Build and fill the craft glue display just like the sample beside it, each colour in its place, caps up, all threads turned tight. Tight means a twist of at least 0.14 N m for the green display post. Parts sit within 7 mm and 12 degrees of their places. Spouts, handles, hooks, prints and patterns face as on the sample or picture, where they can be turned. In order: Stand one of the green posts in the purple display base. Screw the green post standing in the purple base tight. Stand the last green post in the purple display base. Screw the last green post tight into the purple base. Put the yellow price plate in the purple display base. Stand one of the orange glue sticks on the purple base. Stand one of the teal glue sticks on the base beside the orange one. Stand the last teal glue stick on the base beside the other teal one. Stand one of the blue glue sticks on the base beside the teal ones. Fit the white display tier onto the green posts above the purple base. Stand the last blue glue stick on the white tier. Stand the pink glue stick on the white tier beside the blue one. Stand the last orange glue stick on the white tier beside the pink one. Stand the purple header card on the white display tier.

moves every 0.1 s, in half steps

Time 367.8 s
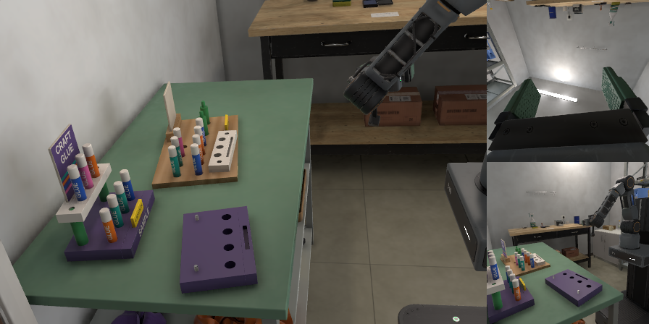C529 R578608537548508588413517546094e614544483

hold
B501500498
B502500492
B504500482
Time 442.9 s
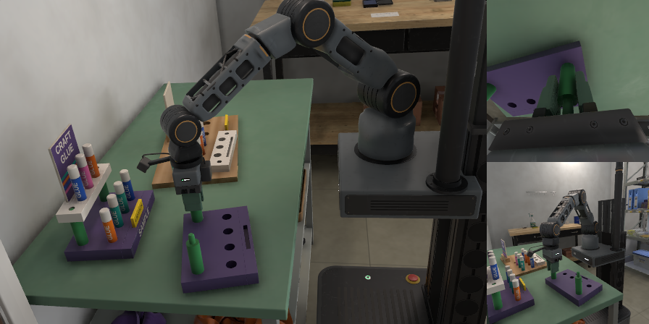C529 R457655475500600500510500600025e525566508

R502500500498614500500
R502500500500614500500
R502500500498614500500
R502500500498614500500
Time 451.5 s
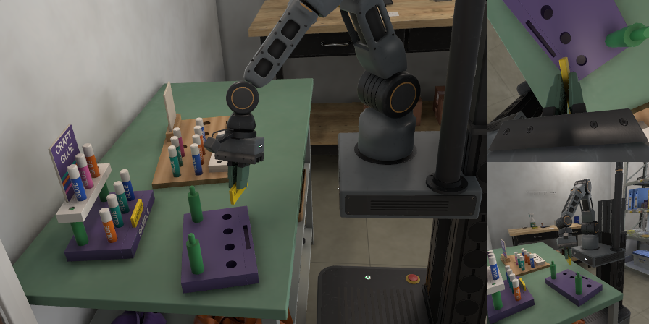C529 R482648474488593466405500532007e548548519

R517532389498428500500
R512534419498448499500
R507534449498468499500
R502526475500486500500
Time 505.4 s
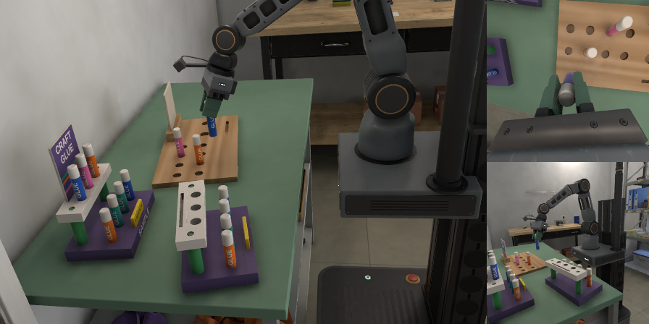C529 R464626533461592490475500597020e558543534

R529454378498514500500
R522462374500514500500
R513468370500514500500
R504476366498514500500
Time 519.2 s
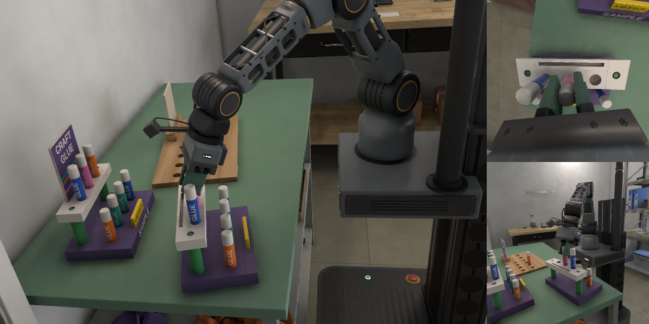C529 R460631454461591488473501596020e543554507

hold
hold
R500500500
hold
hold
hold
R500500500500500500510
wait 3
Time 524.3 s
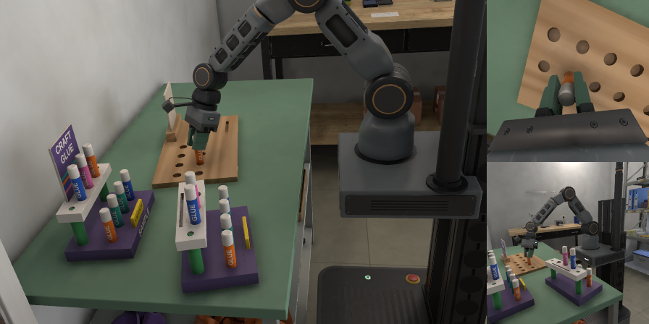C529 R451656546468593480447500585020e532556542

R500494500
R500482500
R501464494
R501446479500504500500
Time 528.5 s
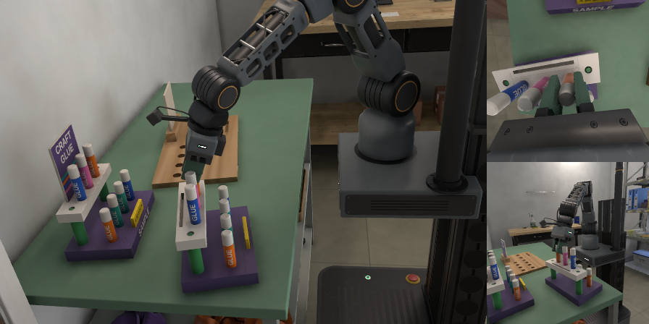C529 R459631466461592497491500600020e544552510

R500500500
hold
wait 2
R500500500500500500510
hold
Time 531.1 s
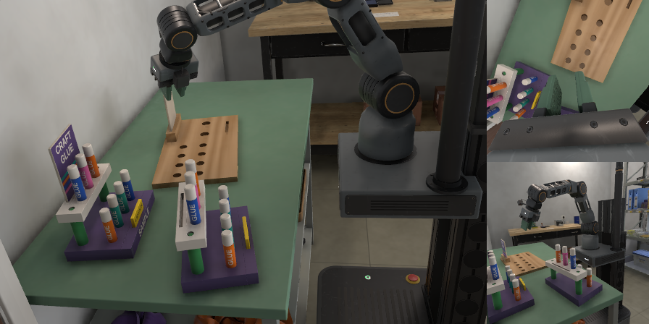C529 R445607528476586544588500547024e540551523

R466528627507544503500
R466528627506538501500
R466528627504532501500
R466528627504526501500
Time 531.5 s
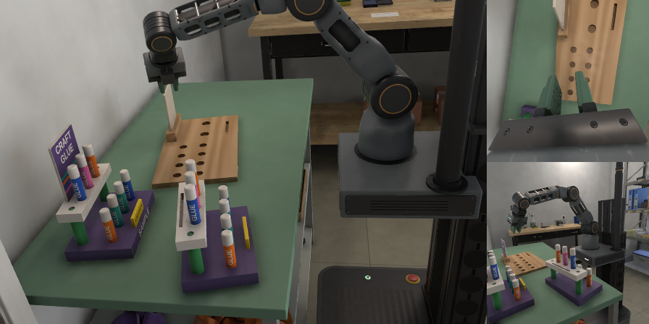C529 R437613556489585552598500522024e529558530

R466526625504522501500
R465528623502520501500
R465530623502518501500
R466534619502516501500
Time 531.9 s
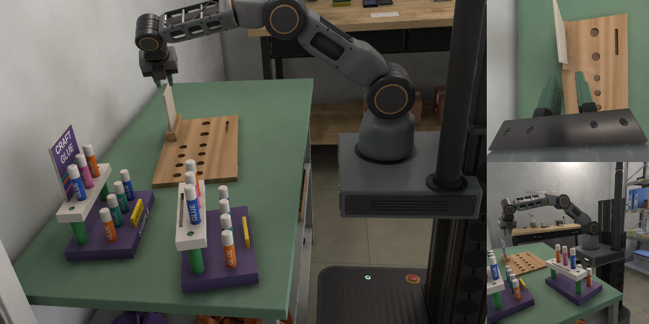C529 R430618582496584555600500507024e517569540

R471538603502514500500
R482536572502508500500
R489530542502504500500
R496516517
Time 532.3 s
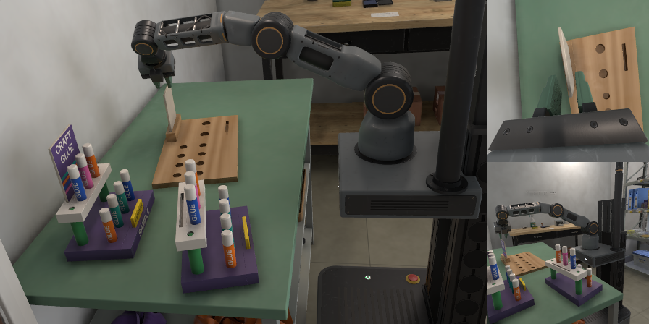C529 R427625596500583556600500500024e509583548

R497508505
hold
hold
hold
R500502500
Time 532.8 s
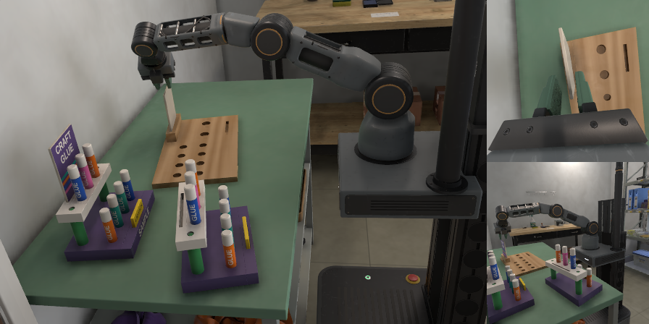C529 R426626596500583556600500501024e509584548

R499516506
R498532511
R500550516
R498556519500498500500
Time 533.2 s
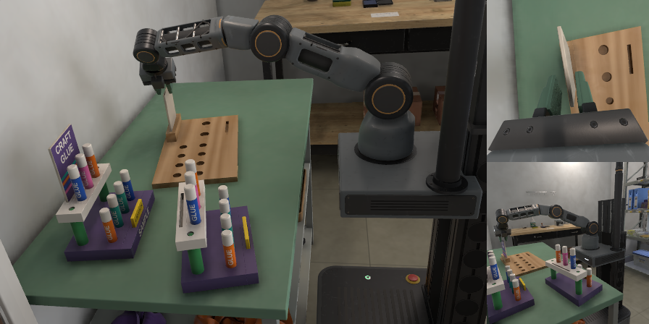C529 R426632598500583556600500500024e508586549

R498548517
R499534513500500500482
R499518506
hold
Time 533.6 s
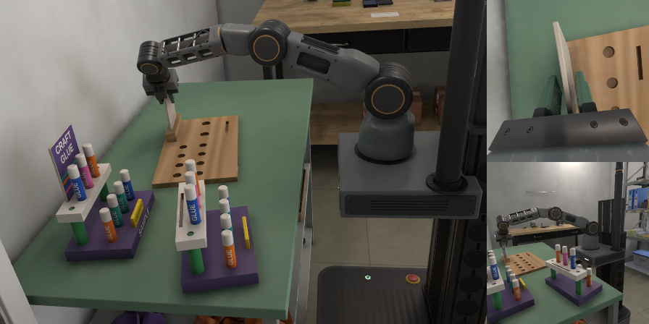C529 R426640601500583556600500501024e507588551

hold
hold
hold
R500496500
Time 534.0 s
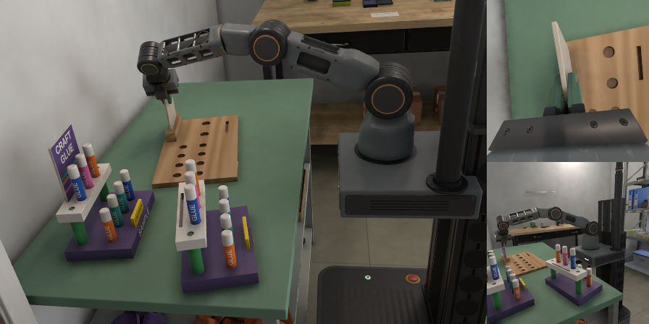C529 R426640601500583556600500501005e507588551

R500486500
R500474500
R500462500
R501454498500498500500
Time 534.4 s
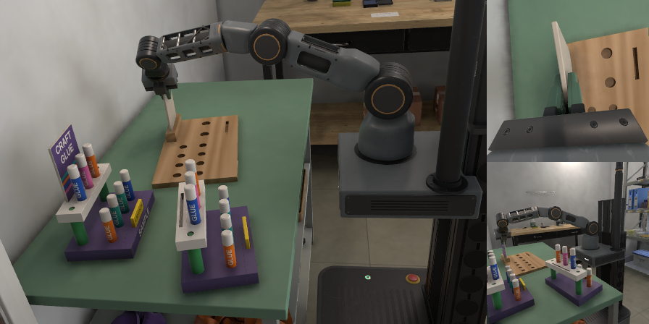C529 R426635601500583556600500501005e508587551

R503450485500490500500
R503452469500478500500
R506460437500458500500
R510468409500440500500
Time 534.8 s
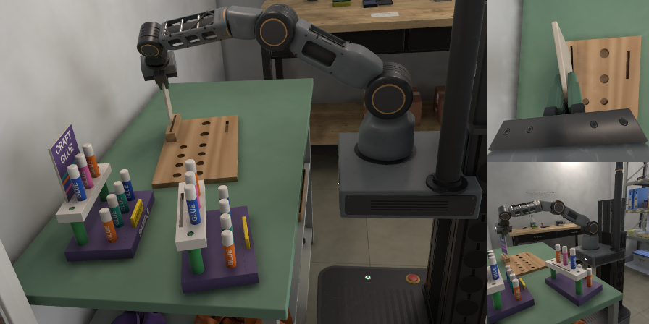C529 R427625594490583555598500518005e514575547

R514474386500428500500
R516480375498420500500
R519484368498416499500
R518484366500416498500
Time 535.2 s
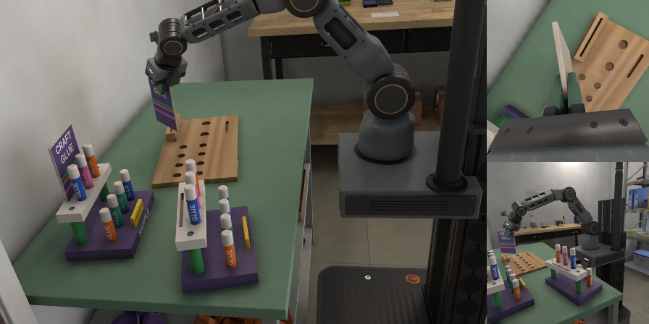C529 R430620567461583541572500569005e531556538

R518484366500416498500
R520486366498416499500
R522484365498414499500
R521484364500414498500
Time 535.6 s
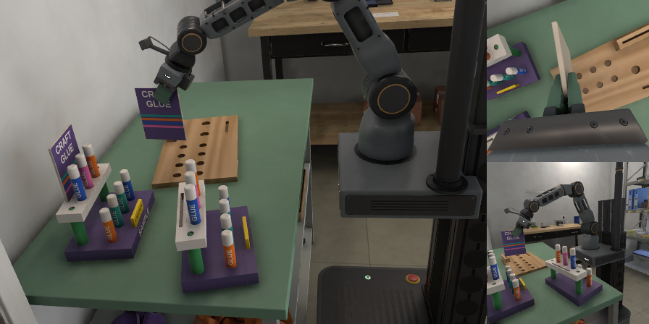C529 R435616539445583511518500598005e543549533

R521484364500414498500
R523484363498414499500
R525482363498414499500
R526480365498414499500
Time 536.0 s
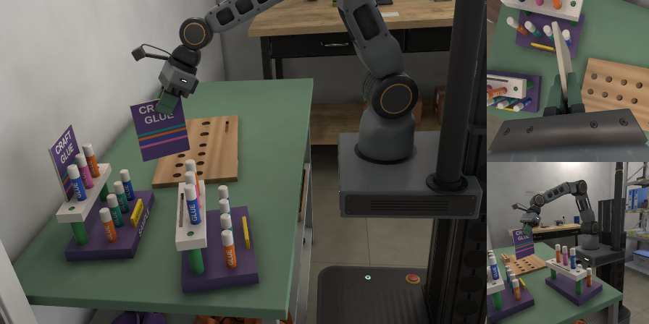C529 R440612510449583477458499591005e547547529

R528482364498412499500
R530482366498414499500
R531482368498414499500
R531482369498414499500
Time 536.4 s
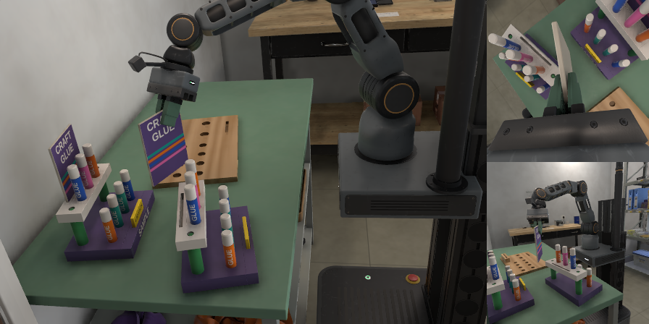C529 R447608481473583451412499548005e542550524

R529488378498420499500
R526494391498428499500
R520506419498446499500
R512518448500464498500
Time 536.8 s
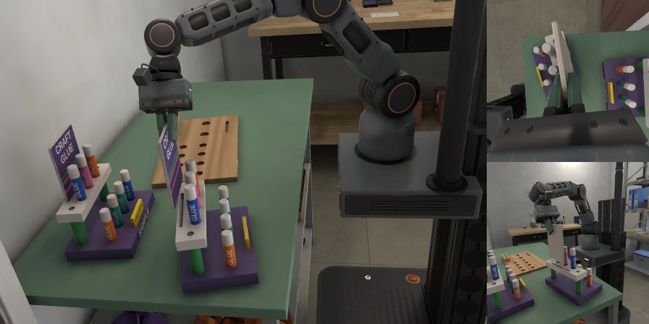C529 R453607459501583444400500499005e532557516

R507518476500482498500
R503514493
R500508500
hold
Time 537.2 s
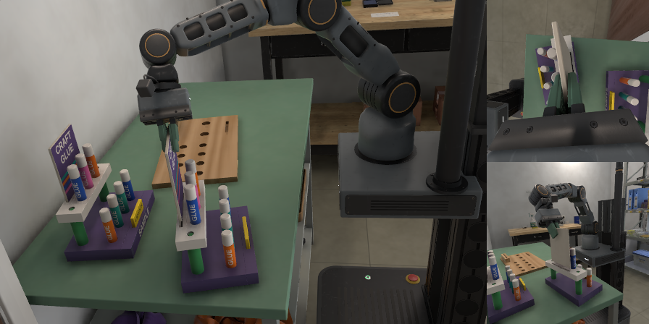C529 R454610456506583444400501491005e530560514

hold
hold
hold
R500504502
R500508502500500502500
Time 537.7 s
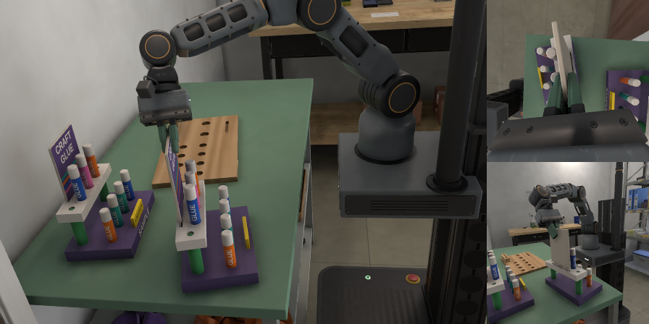C529 R454611456506583444400501491005e530560514

R498510500
R500510500
R500510500
R500510500
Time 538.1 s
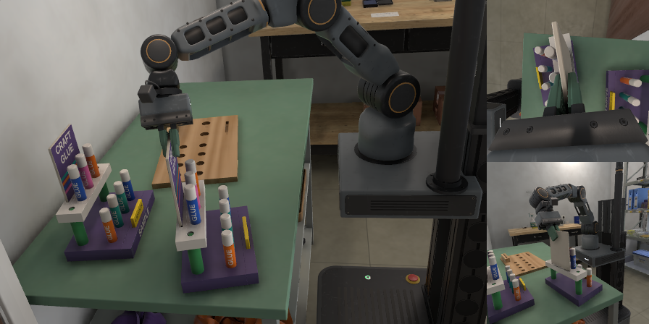C529 R454613456505583444400500491005e530560514

R500510500
R500510500
R500510500
R500510500
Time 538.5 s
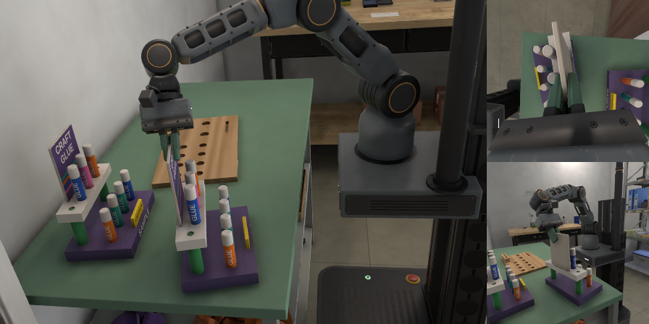C529 R454615456505583444400500491005e529560514

R500510500
R500508500
R500508500
R500510500
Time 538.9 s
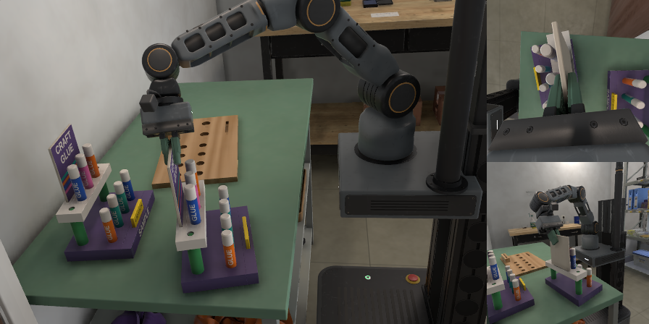C529 R454617456505583444400500491005e529560514

R500508502
hold
hold
R500500500500500500500
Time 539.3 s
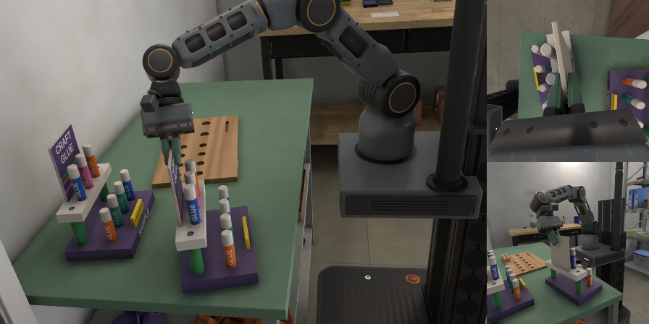C529 R454617456505583444400499491005e529560514

hold
hold
hold
R500500500500500500516
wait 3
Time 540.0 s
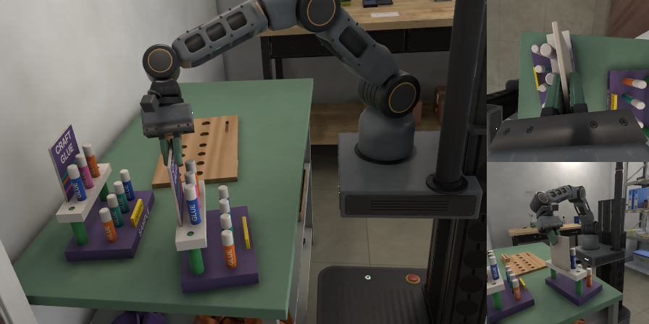C529 R454617456505583444400499491014e529560514

hold
hold
R499498502
R499482506
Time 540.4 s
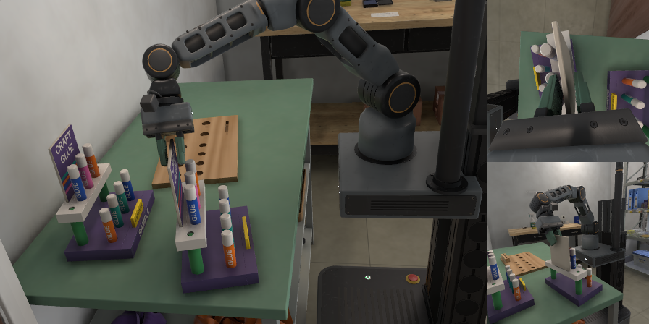C529 R454617456505583444400500491021e529560514

R499462515
R499434521
R498418527500502500500
R509420529502508500500
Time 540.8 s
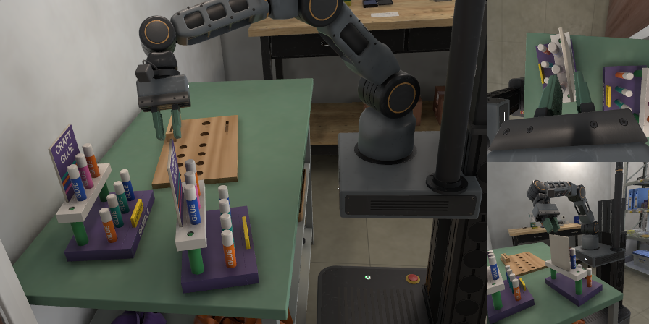C529 R453602461504583444400499492021e531558516

R525434529506516499539
R555452532510534498500
R580470537514552499500
R594482540516560498500
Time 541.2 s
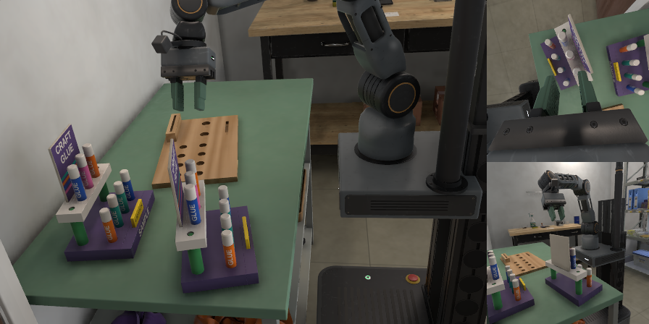C529 R466593468489587452402500521036e547548521

R590492534516558496500
R568498527511546495500
R547498518507530496500
R523498509503514497500
